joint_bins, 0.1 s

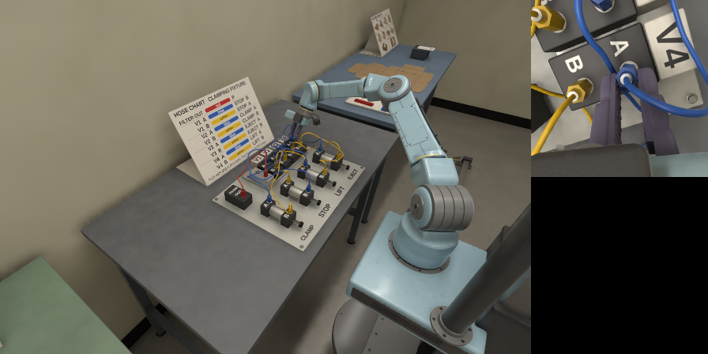R joints 56 68 58 68 -46 80 -116, 638 -240 85, 12 50 -86, 99 -17 4, 14. Torso joints 510. Base. Camera 111 682 747, 46 -61 -64, -81 -59 -1

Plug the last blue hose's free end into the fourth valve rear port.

127 130 127 127 128 127 127 0 128 128 128 128
